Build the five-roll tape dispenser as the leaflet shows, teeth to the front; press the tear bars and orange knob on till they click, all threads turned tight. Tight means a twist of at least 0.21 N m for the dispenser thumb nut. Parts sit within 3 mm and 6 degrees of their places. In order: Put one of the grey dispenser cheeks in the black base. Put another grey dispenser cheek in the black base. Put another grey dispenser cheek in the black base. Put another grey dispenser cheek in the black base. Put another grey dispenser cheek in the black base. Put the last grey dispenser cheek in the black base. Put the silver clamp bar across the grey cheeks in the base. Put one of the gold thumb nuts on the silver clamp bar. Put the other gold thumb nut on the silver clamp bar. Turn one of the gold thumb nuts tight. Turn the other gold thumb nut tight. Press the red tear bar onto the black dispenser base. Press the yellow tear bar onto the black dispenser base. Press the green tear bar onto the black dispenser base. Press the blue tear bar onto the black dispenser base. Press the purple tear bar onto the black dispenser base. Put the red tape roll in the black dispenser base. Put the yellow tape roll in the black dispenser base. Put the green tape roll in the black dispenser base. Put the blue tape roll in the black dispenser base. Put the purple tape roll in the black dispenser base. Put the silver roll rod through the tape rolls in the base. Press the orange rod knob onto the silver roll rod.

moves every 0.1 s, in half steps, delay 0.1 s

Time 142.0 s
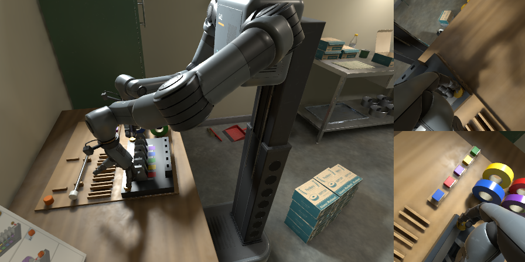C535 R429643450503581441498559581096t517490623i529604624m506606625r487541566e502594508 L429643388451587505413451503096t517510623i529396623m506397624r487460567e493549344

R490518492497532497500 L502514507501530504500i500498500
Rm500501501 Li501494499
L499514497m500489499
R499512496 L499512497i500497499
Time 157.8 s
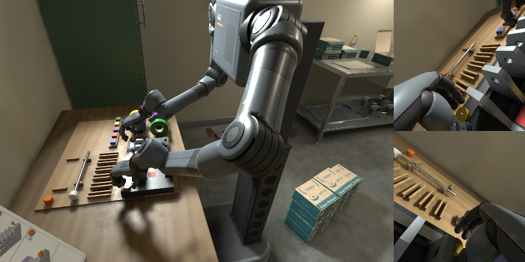C535 R429653459492600501400493495039t517519623i526574624m506574624r487540565e528597514 L440651387492600503597509478033t517478623i526429625m506428625r487459566e525561327

R456482527499494496500r500500501 L533446461499512497500r500500501e519430460
R429492542500492494500 L549440441499520496500
R417502548500492494500 L557436429498526495500
R414508550500492494500 L563436425498526495500
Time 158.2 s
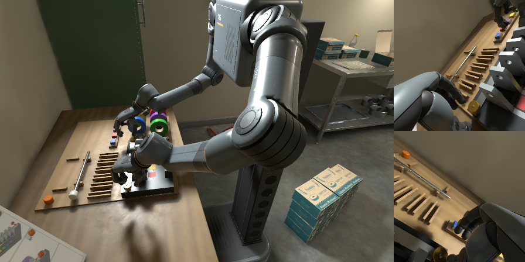C535 R420650464495600501400495491038t517519623i526574624m506574624r487540566e521596517 L446641380493600502595507470032t517478623i526429625m506428625r487459567e530548320

R418508551502492494500 L564436423498528493500
R436508541501492496500 L559442432498526493500
R465512521 L545454446499520496500
R487514508 L539464457499516496500
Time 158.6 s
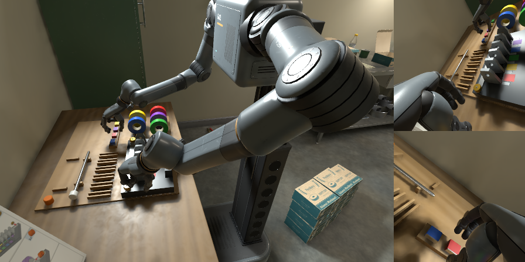C535 R403652474500600501401500485038t517520623i526574624m506574624r487540566e506593519 L459627364497600501588503452032t517478623i526429625m506428625r487459567e541525314

R497514503500500500500 L533470461499514497500
R497508501 L526486469499510497500
L518504479499506497500
L509508488501504498500
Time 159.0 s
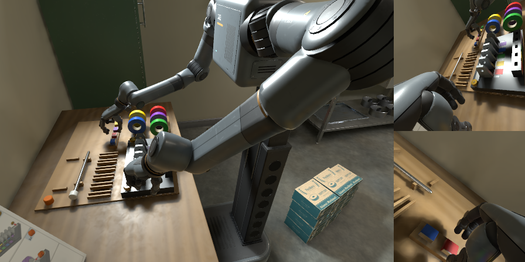C535 R401654475500600501401500485038t517520623i526574624m506574624r487540566e504592519 L467621356499600500582501443032t517478623i526429625m506428625r487459567e545512315

L503504497
hold
R502500501
hold
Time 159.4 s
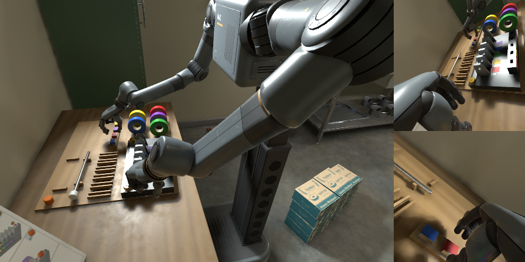C535 R401654475500600501401500485038t517520623i526574624m506574624r487540566e504592519 L468622355499600501581501442032t517478623i526429625m506428625r487459567e545512315

hold
R500510500t500504500i500496500m500495500
R500522500500498500500
R503526499t500504500i500496500m500495500
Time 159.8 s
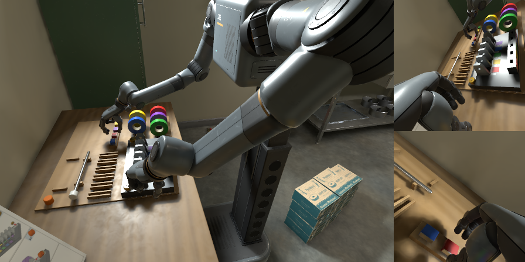C535 R402655475500600501401500485037t517520623i526573624m506573624r487540566e504592519 L468622355499600501581501442032t517478623i526429625m506428625r487459567e544512315

R503522499t500504500i500496500m500495500e496498501
R502514501i500496500m500495500e497498503
R499504502t500503500i500496500m500495500
Rt500504500i500496500m500501500
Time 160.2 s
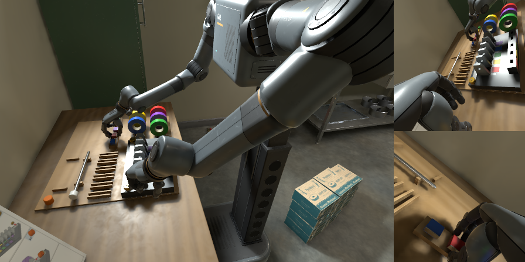C535 R402660475500600501401500484025t517525623i525567624m506566625r487540566e504592518 L468622355499600501581501442032t517478623i526429625m506428625r487459567e544512315

Ri500496500m500501500
Rt500499500i500496500
R500496500t500506499i500498500m500496499
R499482502t502521494i499491497m500489496r500500498
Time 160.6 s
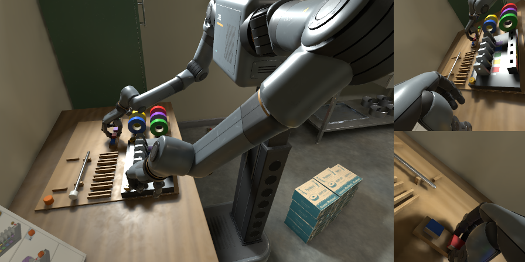C535 R402660475500600501401500484023t517527624i525564625m506567625r487540566e504592518 L468622355499600501581501442032t517478623i526429625m506428625r487459567e544512315

R499462502t504534486i499485494m500484493r500500497
R501432498t504536484i499482493m500484493
R506410494i498480492m500482492r500500497
R522404480r500500497
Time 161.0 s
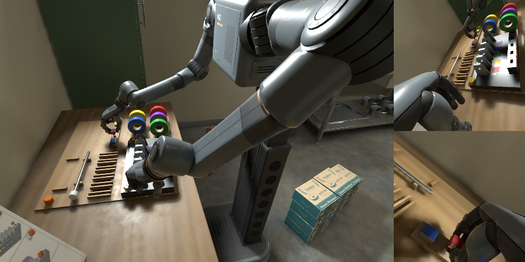C535 R402651475500600501401500484017t517530623i525564624m506564624r487540564e504592521 L468622355499600501581501442032t517478623i526429625m506428625r487459567e544512315

R544416461t505534484
R566446441r500500497
R582474426
R589492418
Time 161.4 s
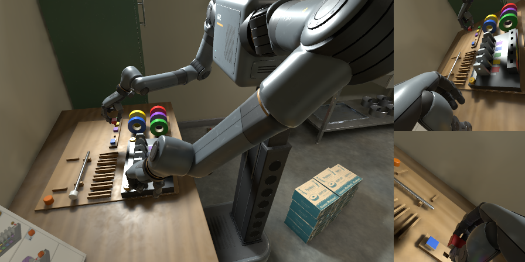C535 R410634467500600501401500484017t516531623i525564624m506564624r487541561e508592522 L468622355500600501581501442032t517478623i526429625m506428625r487459567e544512315

R590498416r500501498e537516473
R592502416 L500500500
R591502418
R591500418t506534485r500501499
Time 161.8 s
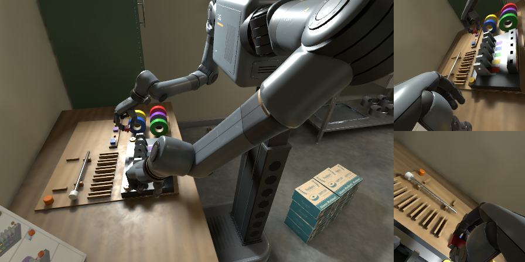C535 R430634449500600502401500484017t516531623i525564624m506564624r487541558e517596516 L468622355499600501581501442032t517478623i526429625m506428625r487459567e544512315

R591500418
R591500418e530508460
R590500416e507504469
R592502416e485502477
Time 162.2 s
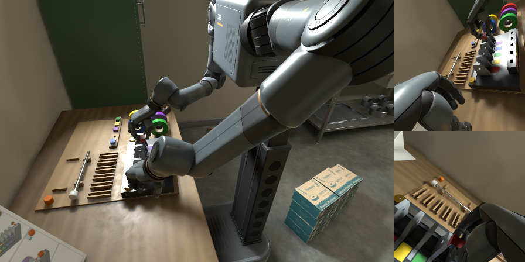C535 R450634431499600502401500484017t517530623i525564624m506564624r487542557e525599507 L468622355499600501581501442032t517478623i526429625m506428625r487459567e544512315

R589504419499500497500e460500481
R581520429e462500476
R568534442501500498500e488502468
R541542464e504502478
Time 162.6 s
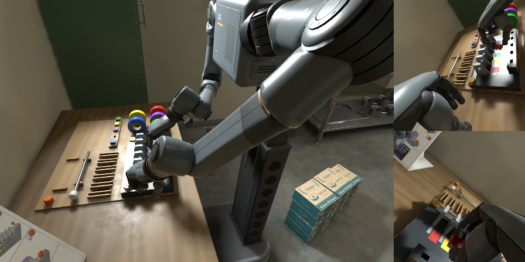C535 R469635414500600501401500484017t517530623i525564624m506564624r487542557e520599502 L468622355499600501581501442032t517478623i526429625m506428625r487459567e544512315

R516540485
R503524499
hold
R499500502
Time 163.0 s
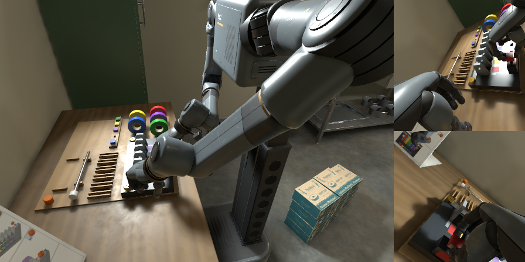C535 R475643408500600502401500484017t517530623i525564624m506564624r487542557e520599499 L468622355499600501581501442032t517478623i526429625m506428625r487459567e544512315

hold
R500500500t506540480i498477490m500480490r500501499
R499502502496500499500t507544476i498474489m500478489
R497502503492500497500t507545475i498474488m500477488
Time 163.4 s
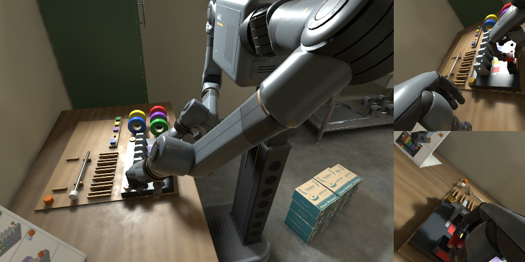C535 R475643409500600502401501484017t517530623i525564624m506564624r486543557e521599499 L468622355499600501581501442032t517478623i526429625m506428625r487459567e544512315

R497506503
R499510502
R500512500
R501512498
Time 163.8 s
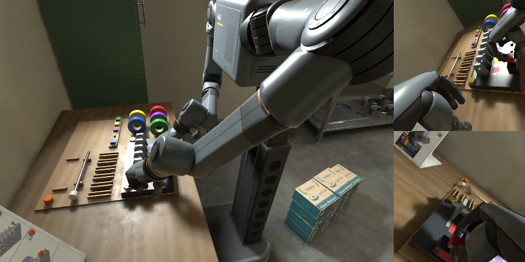C535 R474645409502600499401501484017t517530623i525563624m506564624r486543556e521599501 L468622355499600501581501442032t517478623i526429625m506428625r487459567e544512315

R500510500
hold
hold
R500510500
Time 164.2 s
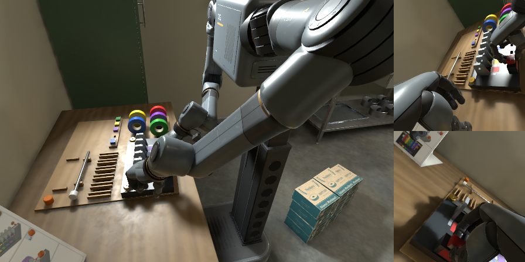C535 R474646409502600498401501484017t517530623i525563624m506564624r486543556e521599501 L468622355499600501581501442032t517478623i526429625m506428625r487459567e544512315

R500518500
R500526500
R499532502
R501538503t507546474i498476490
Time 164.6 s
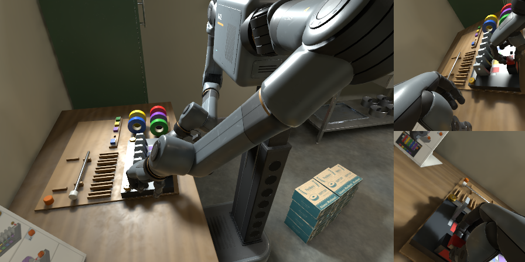C535 R474647409501600498401500484016t517530623i525563624m506563623r486543556e521599501 L468622355499600501581501442032t517478623i526429625m506428625r487459567e544512315

R501542503
R501542503
R501538503
R501530503
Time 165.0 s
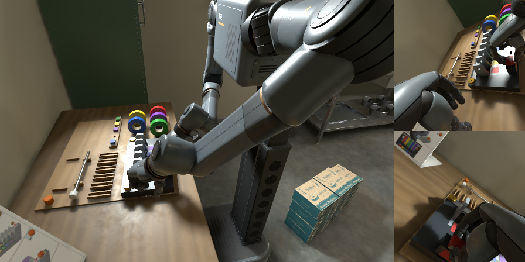C535 R474647409500600497401499484016t516529623i525562624m506562621r486543556e521599501 L468622355499600501581501442032t517478623i526429625m506428625r487459567e544512315

R501520503
R501512503
R501504503
R501500503
